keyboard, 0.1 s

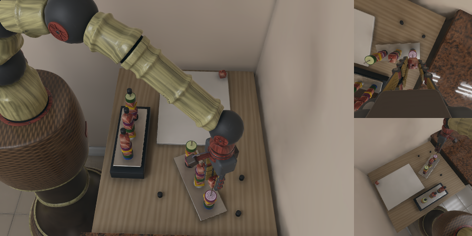R 125 930 444, 1 100 0, 36 0 -93, 29. Base. Camera 1138, 1 81 58, 100 -1 0

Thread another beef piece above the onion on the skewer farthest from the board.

> f2 w1 x3
